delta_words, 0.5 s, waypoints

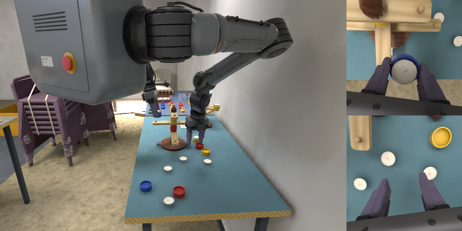R 104 413 840, -5 99 13, 95 0 32, 50. L -83 324 983, 25 97 -2, -10 1 -100, 46. Base. Camera 1336, 0 33 95, 100 -1 0

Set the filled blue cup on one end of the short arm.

R up 1 L right 44 up 33 away 103 cw 16 close 16 B500500500
